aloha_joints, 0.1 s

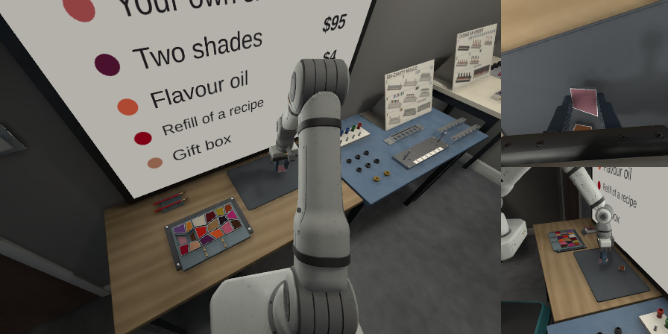R joints 11 46 99 0 35 -17, 606 -106 63, 0 0 -100, -11 99 0, 35. Torso joints 484. Base. Camera 1 137 774, 66 -11 -74, -17 -99 0
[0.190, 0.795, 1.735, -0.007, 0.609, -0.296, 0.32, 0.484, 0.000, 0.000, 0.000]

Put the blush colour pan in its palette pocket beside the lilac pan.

[0.083, 0.730, 1.886, -0.008, 0.526, -0.214, 0.01, 0.484, 0.000, 0.000, 0.000]
